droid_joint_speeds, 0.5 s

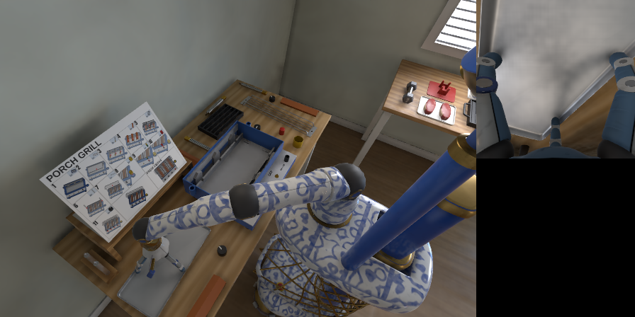R joints -53 76 -22 49 25 59 29, 510 430 13, 0 -1 -100, 100 8 0, 142, tips 0 -92 141, 80 46 141, -80 46 141. Torso joints 580. Base. Camera 114 576 1020, 32 -55 -77, -85 -53 3

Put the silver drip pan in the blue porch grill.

[0.01, 0.04, 0.01, -0.04, 0.00, 0.00, 0.01, 0.00, 0.000, -0.044, -0.040, 0.041, 0.025, -0.035, -0.040, 0.025, -0.035, 0.000, 0.000, 0.000, 0.000]
